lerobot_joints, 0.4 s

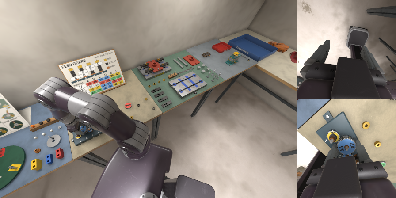R joints 3 41 31 82 0 26 -30, 476 -213 69, 0 0 -100, 45 -89 0, 54. L joints 18 17 5 126 0 32 -18, 356 284 237, 0 0 -100, 0 -100 0, 94. Torso joints 820. Base. Head -72 54. Camera -36 -69 826, 18 -55 -81, -95 -30 0
{"right_j1.pos": 3.3, "right_j2.pos": 40.5, "right_j3.pos": 31.4, "right_j4.pos": 81.7, "right_j5.pos": 0.0, "right_j6.pos": 26.3, "right_j7.pos": -30.0, "right_grip.pos": 57, "left_j1.pos": 17.8, "left_j2.pos": 16.6, "left_j3.pos": 4.8, "left_j4.pos": 126.2, "left_j5.pos": 0.1, "left_j6.pos": 32.4, "left_j7.pos": -17.9, "left_grip.pos": 100, "t1.pos": 820.4, "forward.pos": 0.0, "left.pos": 0.0, "turn_left.pos": 0.0, "pan.pos": -72.3, "tilt.pos": 54.4}

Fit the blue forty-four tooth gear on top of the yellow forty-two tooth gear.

{"right_j1.pos": 3.3, "right_j2.pos": 42.2, "right_j3.pos": 31.7, "right_j4.pos": 80.7, "right_j5.pos": 0.0, "right_j6.pos": 25.3, "right_j7.pos": -30.0, "right_grip.pos": 46, "left_j1.pos": 17.8, "left_j2.pos": 16.7, "left_j3.pos": 4.8, "left_j4.pos": 126.1, "left_j5.pos": 0.0, "left_j6.pos": 32.4, "left_j7.pos": -17.8, "left_grip.pos": 100, "t1.pos": 820.4, "forward.pos": 0.0, "left.pos": -0.2, "turn_left.pos": 0.0, "pan.pos": -72.3, "tilt.pos": 54.4}
